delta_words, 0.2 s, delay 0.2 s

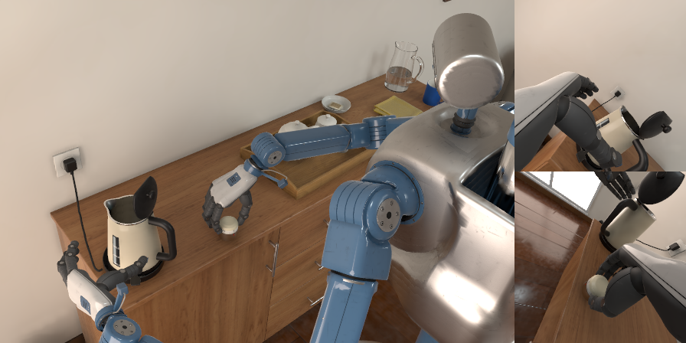R -5 1186 1173, -1 100 0, -89 -1 -45, 53, tips 22 31 176, 30 105 178, 6 105 177, -18 99 173, -39 102 155. L -308 1039 898, 17 17 97, 99 1 -17, 136, tips 22 25 170, 29 -157 172, 5 -159 173, -18 -158 168, -40 -155 141. Camera 2039, 4 64 77, 100 -7 0

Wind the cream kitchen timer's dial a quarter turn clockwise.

R right 1 down 13 tipaway 0 close 15t503538489i499477495m501488497r500499500l500500500 L left 1 down 1 tipaway 0t500501500i500500500m500500500r500500500l500498499
